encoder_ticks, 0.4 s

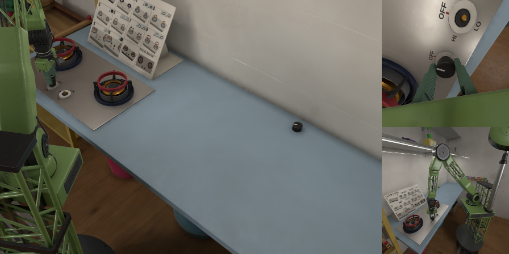R joints -18 38 133 0 9 -74, 614 176 906, 0 0 -100, -100 -3 0, 38. Torso joints 698. Base. Camera -760 -689 2077, 71 12 -70, 17 -99 0
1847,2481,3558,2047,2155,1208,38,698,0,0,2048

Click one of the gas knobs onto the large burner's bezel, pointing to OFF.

1847,2501,3561,2047,2130,1208,0,698,0,0,2048
